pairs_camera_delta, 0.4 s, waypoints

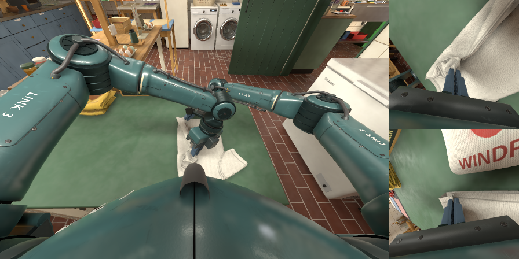R -34 -58 622, -59 49 64, 81 37 46, 2. L 1 83 477, -34 70 63, 75 -21 63, 4. Base. Head 0 50. Camera 472, 0 -64 -77

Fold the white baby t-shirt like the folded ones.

R: position x=+0 y=+0 z=+0 grip=+3 | L: position x=-24 y=+3 z=-21 rotation rx=+0.1 ry=+5.3 rz=+0.0 grip=-4 | base forward=+0 left=+0 turn_left=+0.0
